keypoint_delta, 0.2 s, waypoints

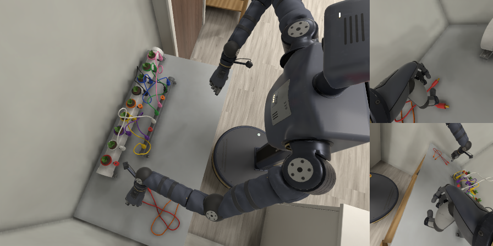R 133 966 521, 1 100 0, -49 0 -87, 11, tips 18 28 106, 18 66 108, 6 43 74, -10 40 66, -21 39 60. L -290 1049 -4, 0 100 0, 61 0 79, 17, tips 17 -25 106, 17 -70 108, 6 -44 74, -9 -40 66, -21 -40 60. Base. Camera 1106, -5 94 33, 100 5 0

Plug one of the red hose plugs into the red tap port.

R498500498498500496502500504t500500500i500500499m500500500r500500500l501500499 L515500460503500504497500496t501500500i500500500m500500500r500500500l500501500 B500500472
